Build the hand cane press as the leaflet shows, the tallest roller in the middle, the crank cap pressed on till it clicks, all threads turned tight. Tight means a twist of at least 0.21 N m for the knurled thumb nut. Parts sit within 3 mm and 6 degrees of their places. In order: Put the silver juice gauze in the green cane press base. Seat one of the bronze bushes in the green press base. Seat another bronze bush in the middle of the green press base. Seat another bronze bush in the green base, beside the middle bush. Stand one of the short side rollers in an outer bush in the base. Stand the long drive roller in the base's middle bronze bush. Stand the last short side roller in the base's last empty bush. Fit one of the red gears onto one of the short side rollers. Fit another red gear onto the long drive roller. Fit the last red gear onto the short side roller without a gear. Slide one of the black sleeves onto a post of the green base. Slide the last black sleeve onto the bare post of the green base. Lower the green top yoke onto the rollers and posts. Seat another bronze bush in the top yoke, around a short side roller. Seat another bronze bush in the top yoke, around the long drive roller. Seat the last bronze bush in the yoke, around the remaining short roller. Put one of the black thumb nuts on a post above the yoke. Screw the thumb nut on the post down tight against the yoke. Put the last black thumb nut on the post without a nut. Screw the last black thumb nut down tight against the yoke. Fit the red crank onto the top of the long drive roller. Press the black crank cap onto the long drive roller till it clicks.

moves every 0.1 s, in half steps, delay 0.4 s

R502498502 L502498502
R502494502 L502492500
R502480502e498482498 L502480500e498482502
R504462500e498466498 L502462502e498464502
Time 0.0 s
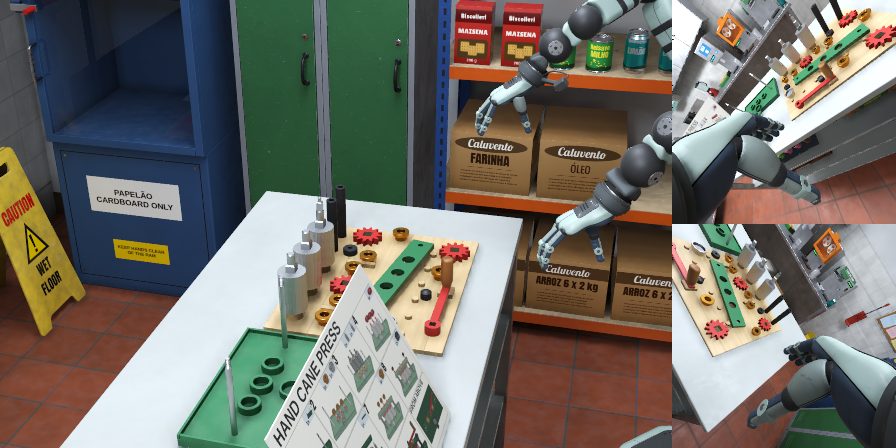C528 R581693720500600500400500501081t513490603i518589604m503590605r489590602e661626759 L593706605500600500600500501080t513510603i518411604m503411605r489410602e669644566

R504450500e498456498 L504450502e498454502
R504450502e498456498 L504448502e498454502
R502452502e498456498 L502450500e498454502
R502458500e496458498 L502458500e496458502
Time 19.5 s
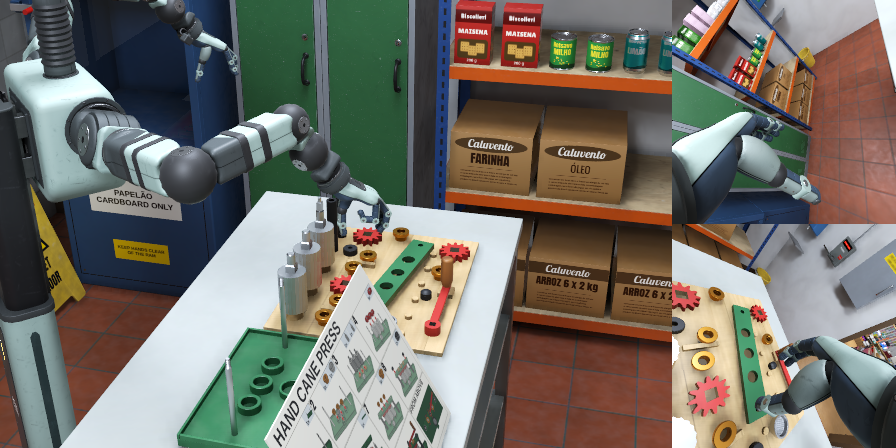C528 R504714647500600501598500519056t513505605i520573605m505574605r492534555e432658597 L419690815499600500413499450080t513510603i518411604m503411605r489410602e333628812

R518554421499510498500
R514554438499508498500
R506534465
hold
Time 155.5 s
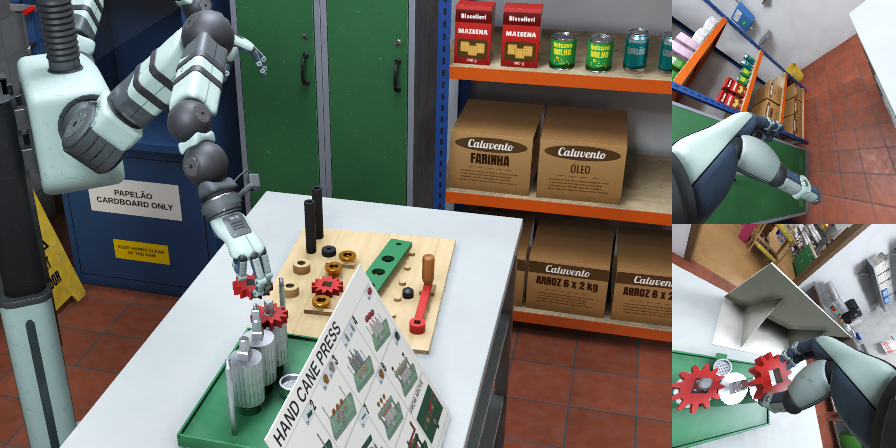C528 R458695574499600497557498418041t512510605i520564605m505562605r492536547e438619655 L437690812499600500407499464080t513510603i518411604m503411605r489410602e351628822

R494536499502500499500
R497526500
R497508500
hold
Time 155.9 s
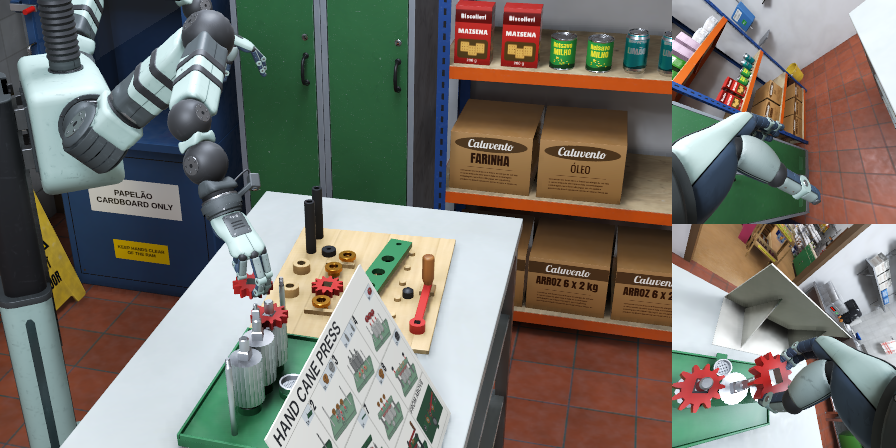C528 R457695574500600497557498418041t512510605i520564605m505562605r492536547e438619655 L436690812499600500407500464080t513510603i518411604m503411605r489410602e351628822

hold
hold
hold
hold
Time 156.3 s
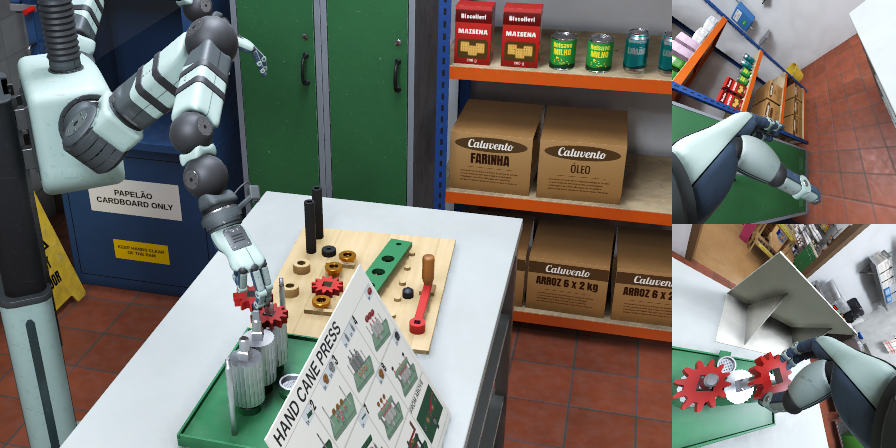C528 R457700574500600498557498418041t512510605i520564605m505562605r492536547e439621653 L437690812499600500407499464080t513510603i518411604m503411605r489410602e351628822

R500498500
hold
hold
hold
R498498504500502497500
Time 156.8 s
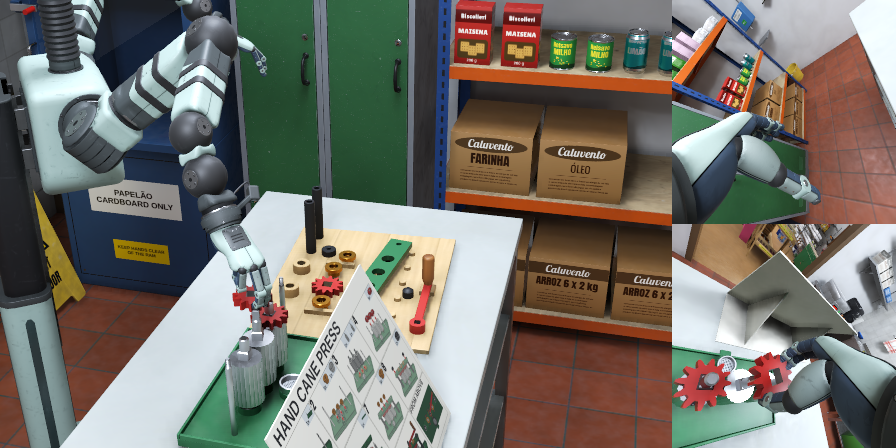C528 R457700574500600498557498418041t512510605i520564605m505562605r492536547e439621653 L437690812499600500407500464080t513510603i518411604m503411605r489410602e351628822

R499500506504502495500
R501500504
hold
R497498500
hold
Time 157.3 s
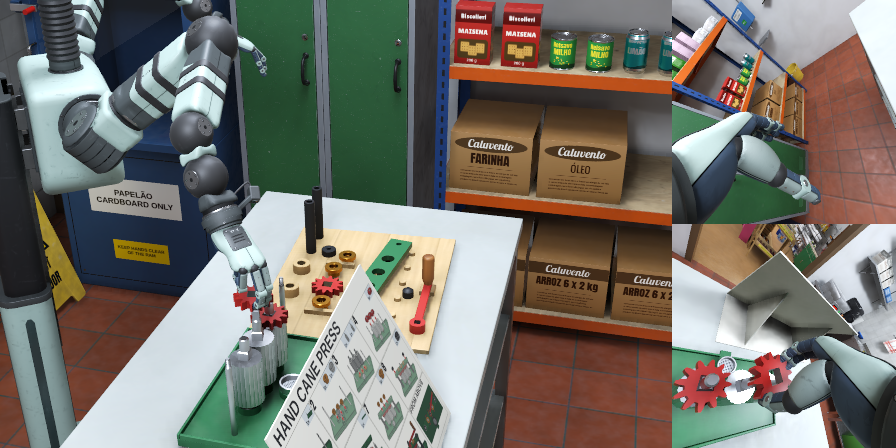C528 R457700574501600498557498418041t512510605i520564605m505562605r492536547e439621653 L437690812499600500407499464080t513510603i518411604m503411605r489410602e351628822

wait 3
R497502500
R497510500
R497518500
R497532500
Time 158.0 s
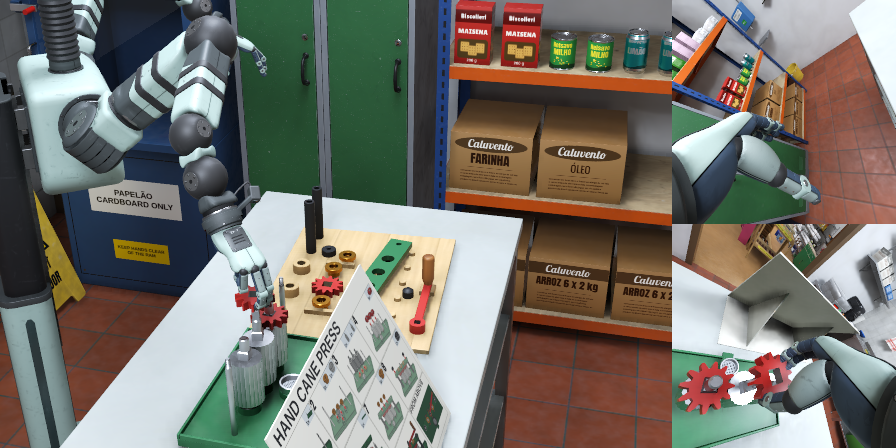C528 R458701575502600500557498418041t512510605i520564605m505562605r492536547e439620653 L437690812499600500407499464080t513510603i518411604m503411605r489410602e351628822

R496546501
R496552501
R497550500
R497542500
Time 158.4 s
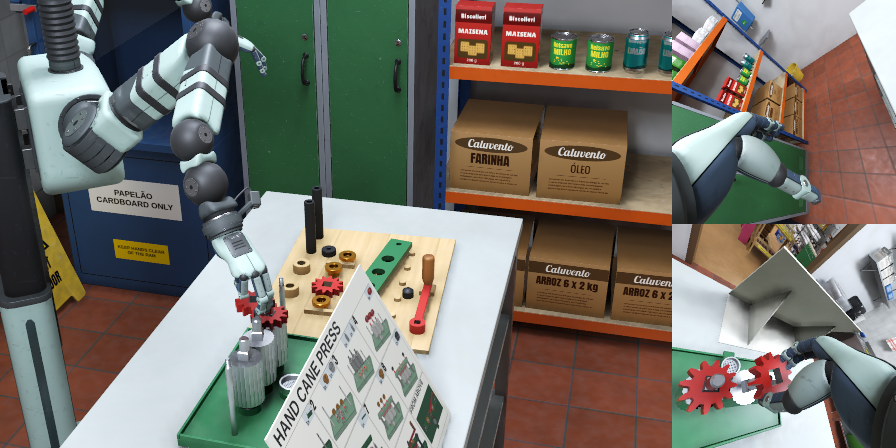C528 R458704574502600499557498418041t512510605i520564605m505562605r492536547e440622652 L437690812499600500407500464080t513510603i518411604m503411605r489410602e351628822

R497532500
R497516500
hold
hold
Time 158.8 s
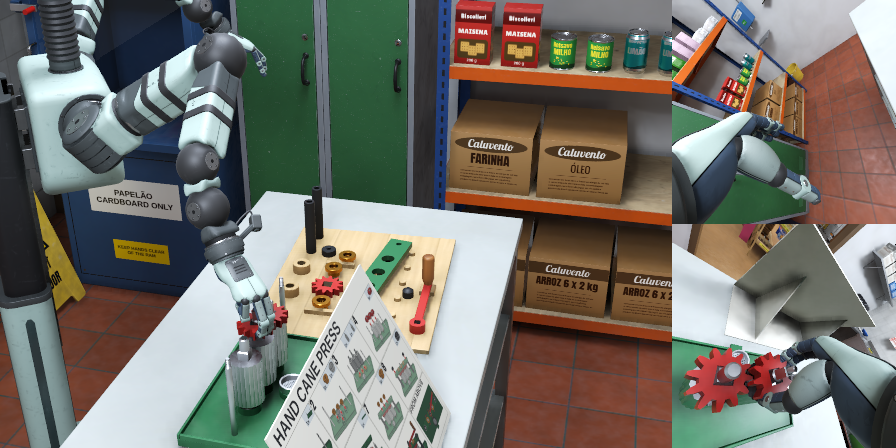C528 R458715574502600500557499418041t512510605i520564605m505562605r492536547e443627648 L437690812499600500407499464080t513510603i518411604m503411605r489410602e351628822

hold
R497500500t501517498i500492499m500491498
Rt500506500i500497500m500497500
Rt500499500i500501500m500501500
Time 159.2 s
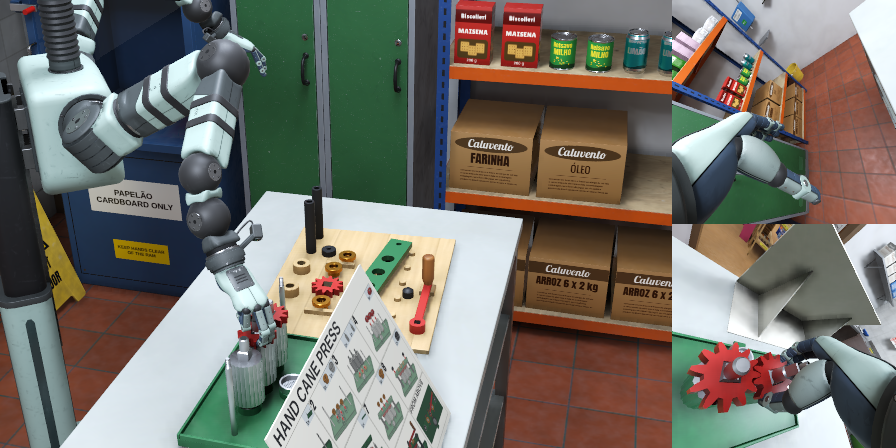C528 R458718574502600499557498418043t512508605i520565606m505563605r492536547e444629647 L436690812499600500407500464080t513510603i518411604m503411605r489410602e351628822

hold
Ri500501500m500501500
Rt500499500i500501500m500501500
Rt500497500i500503500m500503500
Rt500493500i500509500m500510500r500499502
Rt500491499i500513499m500515499r500498505
Ri499512499m500515499r500498506
Rt500499500i500504500m500506500r500499505
Rt500503500i500499500m500499500r500500504
R498492501r500500503
R498454501i500498500e492482519
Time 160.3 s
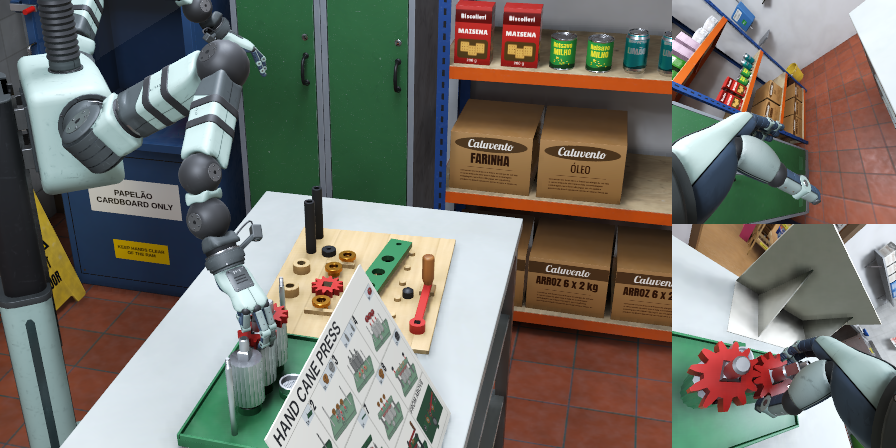C528 R458719574502600500557498418058t512502605i520573605m505572605r492535548e444629647 L436690812499600500407499464080t513510603i518411604m503411605r489410602e351628822

R499420506500496500500t500499500i500502500m500501500
R510428535500482500500t500496500i500504500m500504500
R520462568500468500500
R528502589500458500500
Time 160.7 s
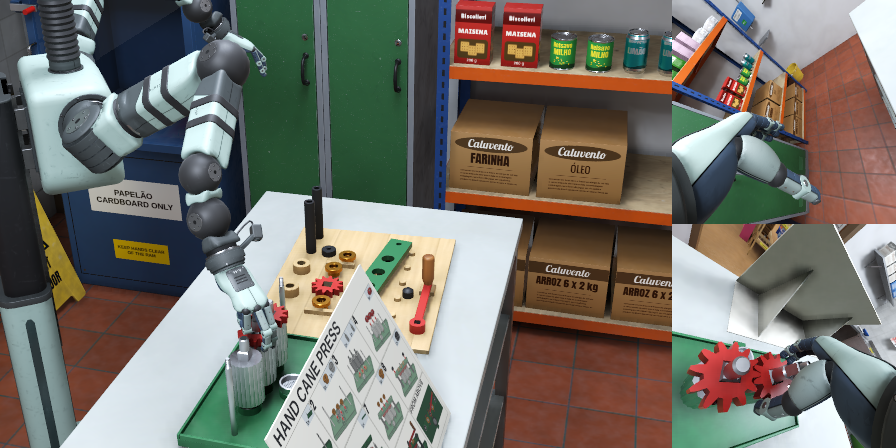C528 R458718574502600500557498418063t512502604i520577605m505577605r492534554e444629647 L437690812499600500407499464080t513510603i518411604m503411605r489410602e351628822

R533530596500452500500
R534542597500450500500
R534542597500450500500
R533542598500452500500e515520529
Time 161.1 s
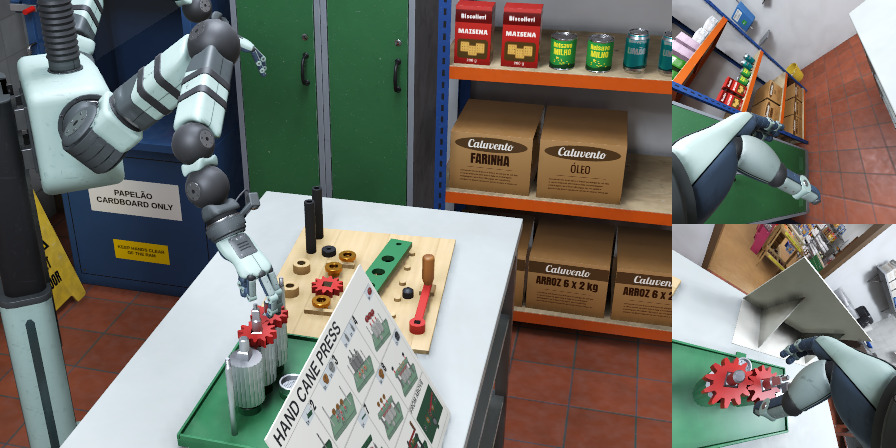C528 R460706581502600500566498425068t512499604i520580605m505580605r492534555e440622654 L436690812499600500407500464080t513510603i518411604m503411605r489410602e351628822

R533540598500452500500
R531542600500450500500
R534542600500450500500
R533540598501452502500
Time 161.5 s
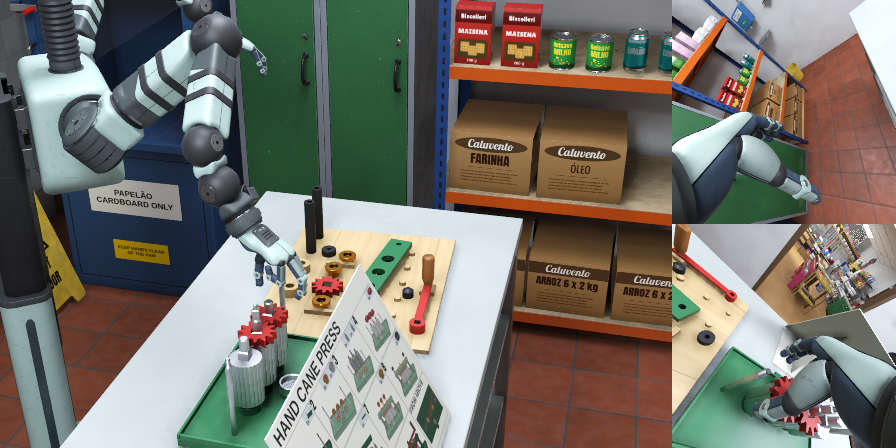C528 R468714602502600500588499453069t512498604i520580605m505580605r492534555e441622660 L437690812499600500407499464080t513510603i518411604m503411605r489410602e351628822

R533540598501452502500
R534540600500450500500e516536533
R533542596500452500500e517540535
R528546582500460500500e516542528
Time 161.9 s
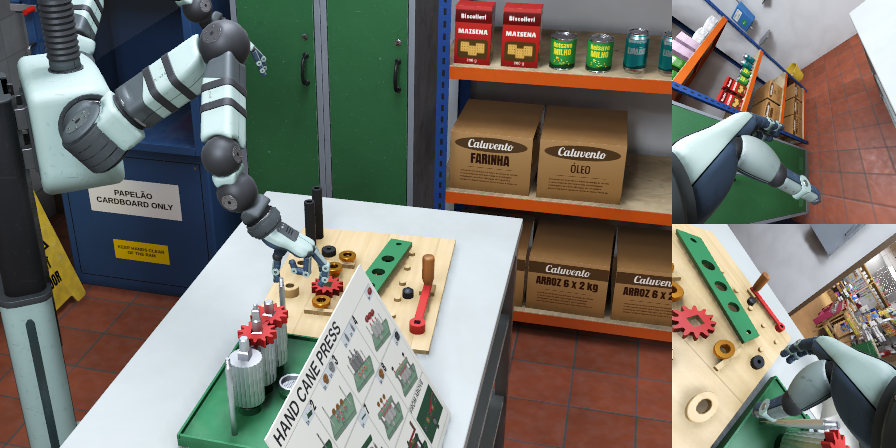C528 R475723624501600500599499488069t512498604i520580605m505580605r492534555e443627666 L436690812499600500407500464080t513510603i518411604m503411605r489410602e351628822

R520546563500468500500e515542519
R510530535502482499500
R501510512502494499500
hold
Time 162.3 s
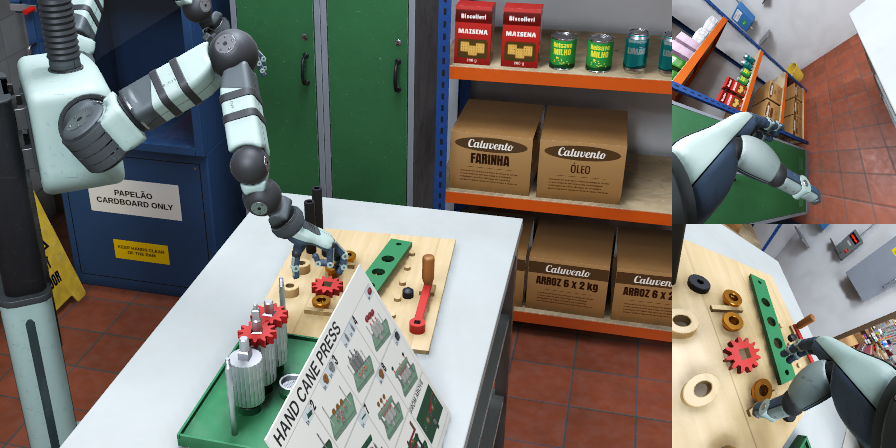C528 R483732645500600500597500524069t512498604i520580605m505580605r492534555e446633673 L436690812499600500407500464080t513510603i518411604m503411605r489410602e351628822

R498498497
hold
hold
R500500497
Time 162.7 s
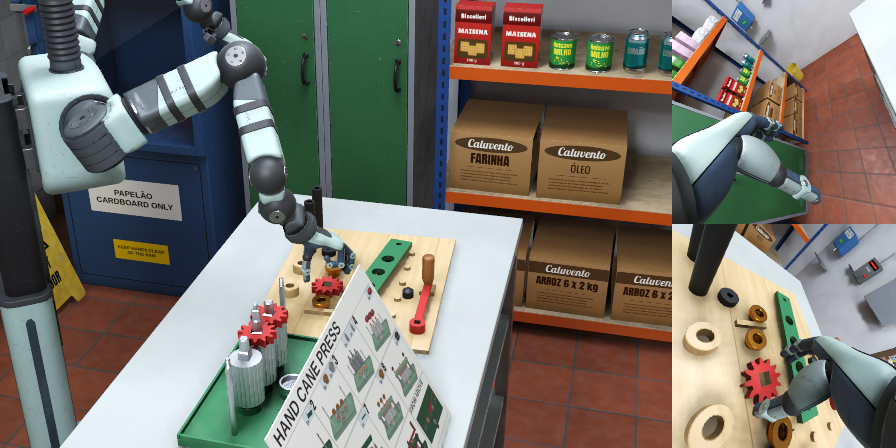C528 R486739654500600500592500538069t512498604i520580605m505580605r492534555e448639675 L437690812499600500407499464080t513510603i518411604m503411605r489410602e350628822

R499500496
hold
hold
R499498498
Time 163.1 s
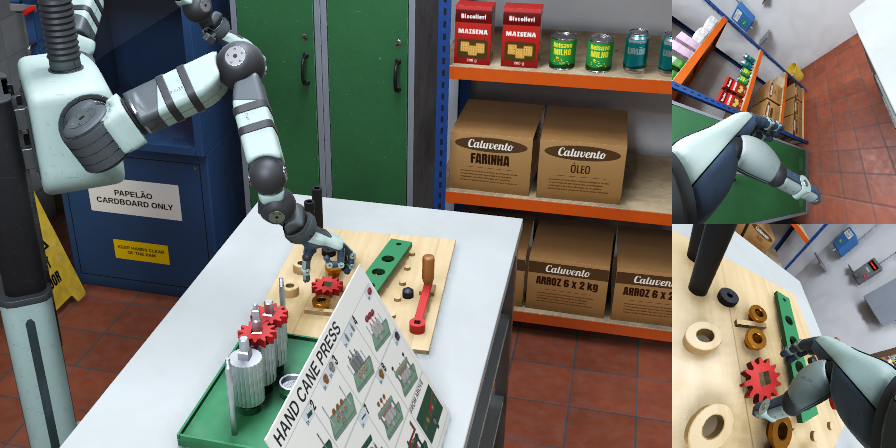C528 R486738654500600500592500538069t512498604i520580605m505580605r492534555e448639675 L436690812499600500407499464080t513510603i518411604m503411605r489410602e350628822

hold
R499490498500508500500
R498474501500522500500
R498470504500538500500
R498484504498556501500
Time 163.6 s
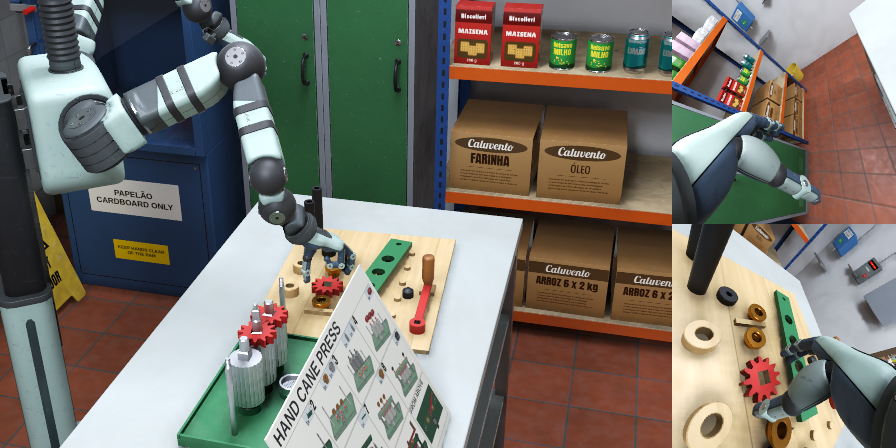C528 R486739653500600500592500538069t512498604i520580605m505580605r492534555e449639675 L436690812499600500407500464080t513510603i518411604m503411605r489410602e350628822

R499498506498566501500e462496585
R500504507499568498500e462488565
R501512504499562498500e471488540
R500520500498550501500e486500524
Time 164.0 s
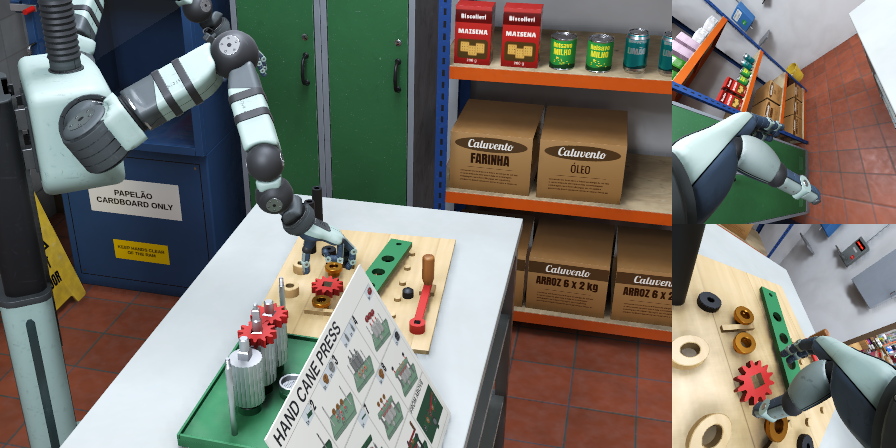C528 R486734654500600501598500518069t512498604i520580605m505580605r492534555e445635681 L436690812499600500407500464080t513510603i518411604m503411605r489410602e350628822

R500520500500532500500e497506512
R499510498499516498500
hold
R497500500
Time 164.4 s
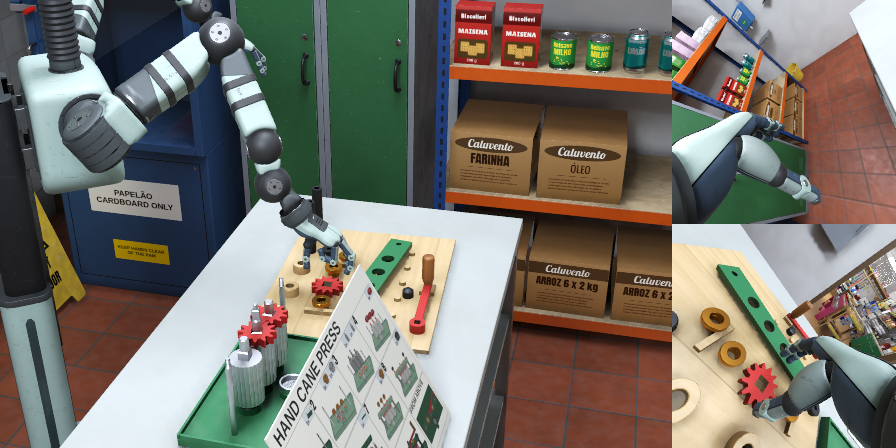C528 R487736655500600500596500472069t512498604i520580605m505580605r492534555e438633694 L436690813499600500407499464080t513510603i518411604m503411605r489410602e351628822

hold
R497510500e508504491
R499526498501498502500e519510478
R499536498e521518479
